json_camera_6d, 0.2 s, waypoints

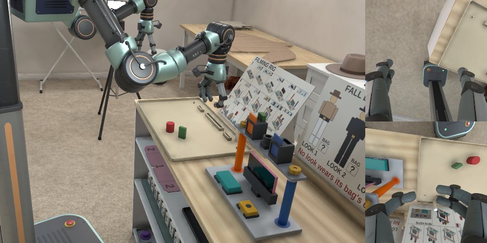R 98 -58 1253, -8 91 41, -47 -40 79, 36, tips 0 -27 130, 12 26 131, -12 26 130. L -171 -321 1719, -7 91 41, 60 37 -71, 126, tips 0 75 145, 12 -74 147, -12 -74 147. Base. Camera 643, 8 -91 -41
{"right": {"position": [0.098, -0.058, 1.253], "rotation": [-0.882, 0.131, -0.453, -0.466, -0.397, 0.791], "gripper": 0.036, "thumb": [0.000, -0.027, 0.130], "index": [0.012, 0.026, 0.131], "middle": [-0.012, 0.026, 0.130]}, "left": {"position": [-0.171, -0.321, 1.719], "rotation": [0.797, -0.194, 0.572, 0.600, 0.371, -0.709], "gripper": 0.126, "thumb": [0.000, 0.075, 0.145], "index": [0.012, -0.074, 0.147], "middle": [-0.012, -0.074, 0.147]}, "base": [0.000, 0.000, 0.000]}

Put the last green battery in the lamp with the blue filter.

{"right": {"position": [0.065, -0.049, 1.301], "rotation": [-0.823, 0.174, -0.541, -0.563, -0.380, 0.734], "gripper": 0.036, "thumb": [0.000, -0.027, 0.130], "index": [0.012, 0.026, 0.130], "middle": [-0.012, 0.026, 0.130]}, "left": {"position": [-0.171, -0.321, 1.718], "rotation": [0.796, -0.189, 0.575, 0.600, 0.372, -0.708], "gripper": 0.126, "thumb": [0.000, 0.075, 0.145], "index": [0.012, -0.074, 0.147], "middle": [-0.012, -0.074, 0.147]}, "base": [0.000, 0.000, 0.000]}
